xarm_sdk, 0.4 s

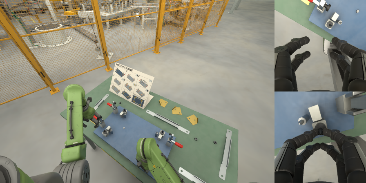R 281 -25 938, 0 0 -100, -70 -71 0, 5, tips 19 -10 146, 18 12 146, -18 5 146, -18 -7 146. L 436 298 1081, 0 0 -100, 0 -100 0, 46, tips 18 31 147, 18 -31 147, -18 -31 147, -18 31 147. Base. Camera 113 6 1680, 71 4 -70, 6 -100 0
right.set_servo_cartesian([281.2, -25.3, 938.0, -179.9, -0.2, -44.8])
right.set_gripper_position(35)
right.move_thumb(18.6, -9.6, 146.1)
right.move_index(18.4, 11.6, 146.0)
right.move_middle(-18.4, 5.1, 146.3)
right.move_ring(-18.4, -6.8, 146.1)
left.set_servo_cartesian([436.2, 298.3, 1080.8, 180.0, 0.1, 0.0])
left.set_gripper_position(311)
left.move_thumb(18.4, 31.4, 146.9)
left.move_index(18.4, -30.8, 146.6)
left.move_middle(-18.4, -30.8, 146.6)
left.move_ring(-18.4, 30.8, 146.6)
base.move(0.0, 0.0, 0.0)

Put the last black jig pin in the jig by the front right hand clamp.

right.set_servo_cartesian([280.8, -26.0, 935.2, -180.1, 0.0, -44.7])
right.set_gripper_position(77)
right.move_thumb(18.6, -12.4, 146.3)
right.move_index(18.4, 14.2, 146.3)
right.move_middle(-18.4, 7.7, 146.7)
right.move_ring(-18.4, -10.0, 146.2)
left.set_servo_cartesian([436.6, 298.4, 1080.7, 180.0, 0.1, 0.0])
left.set_gripper_position(313)
left.move_index(18.4, -31.1, 146.6)
left.move_middle(-18.4, -31.1, 146.6)
left.move_ring(-18.4, 31.1, 146.6)
base.move(0.0, 0.1, 0.0)
